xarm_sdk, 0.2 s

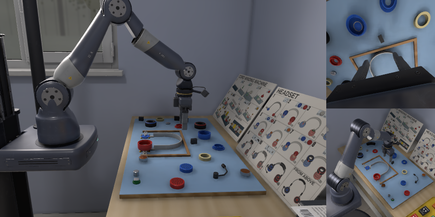R 535 100 99, -1 0 -100, 0 -100 0, 70. Base. Camera 396 -834 409, 6 97 -25, 100 -6 1
arm.set_servo_cartesian([535.5, 100.0, 99.3, -179.9, 0.5, -0.1])
arm.set_gripper_position(544)
base.move(0.0, 0.0, 0.0)

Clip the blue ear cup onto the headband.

arm.set_servo_cartesian([582.6, 120.2, 88.5, -179.7, 0.1, -0.1])
base.move(0.0, 0.1, 0.0)
